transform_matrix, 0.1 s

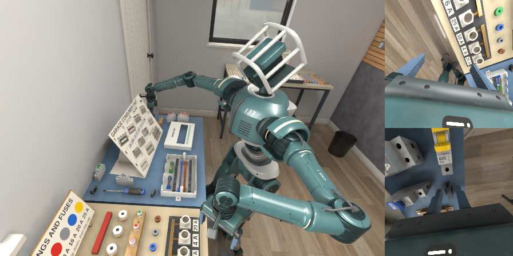R 418 -656 27, 0 0 -100, -29 -96 0, 33. L 388 377 198, 0 1 -100, 51 -86 -1, 110. Base. Camera 618 659 847, -31 -75 -58, -94 34 6
right matrix: 0.957 -0.290 0.000 0.418 -0.290 -0.957 0.000 -0.656 0.000 0.000 -1.000 0.027; gripper: 0.033
left matrix: 0.862 0.506 -0.004 0.388 0.506 -0.862 0.008 0.377 0.001 -0.008 -1.000 0.198; gripper: 0.110
base: 0.000 0.000 0.000

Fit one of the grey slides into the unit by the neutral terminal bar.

right matrix: 0.957 -0.289 0.000 0.417 -0.289 -0.957 -0.001 -0.656 0.001 0.001 -1.000 0.024
left matrix: 0.862 0.506 -0.004 0.389 0.506 -0.862 0.008 0.377 0.001 -0.008 -1.000 0.197
